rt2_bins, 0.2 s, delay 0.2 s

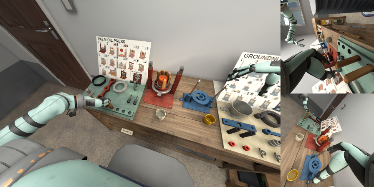R 465 -253 294, 0 0 -100, 50 87 0, 81, tips 13 -10 103, 18 89 104, 3 90 105. L 347 311 132, 76 -2 -65, 1 100 -3, 14, tips 13 -21 104, 13 -58 105, 6 -37 62. Base. Head 18 46. Camera 147 25 569, 54 21 -81, 30 -95 -5

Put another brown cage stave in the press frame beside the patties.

0 128 128 128 128 128 128 0 128 128 128 128 128 128 128 128 128 128 128 128 128 128 128 210 128 128 128 128 128 128 128 128 128 128 128 128 128 128
